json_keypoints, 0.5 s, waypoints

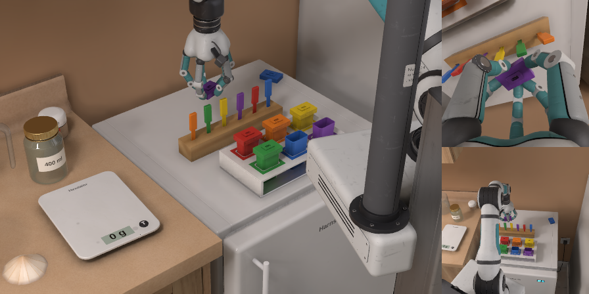R 609 277 144, 1 0 -100, 79 61 1, 30, tips 0 -26 147, 33 -10 145, 9 20 144, -8 20 144, -30 -10 145. Base. Camera -811 638 1001, 79 -22 -57, -27 -96 -1
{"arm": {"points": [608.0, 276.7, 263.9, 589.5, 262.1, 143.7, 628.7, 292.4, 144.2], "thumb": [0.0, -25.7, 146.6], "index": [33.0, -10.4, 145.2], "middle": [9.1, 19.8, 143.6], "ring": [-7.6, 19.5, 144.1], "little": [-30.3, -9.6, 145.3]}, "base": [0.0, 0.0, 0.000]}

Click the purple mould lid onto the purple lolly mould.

{"arm": {"points": [537.6, 152.5, 273.2, 522.2, 143.9, 153.2, 553.4, 161.5, 153.3], "thumb": [0.0, 2.5, 130.2], "index": [-1.0, 0.6, 125.1], "middle": [13.3, -7.4, 131.6], "ring": [-10.4, -12.8, 128.3], "little": [3.7, 0.0, 124.3]}, "base": [-0.1, 0.1, 0.000]}
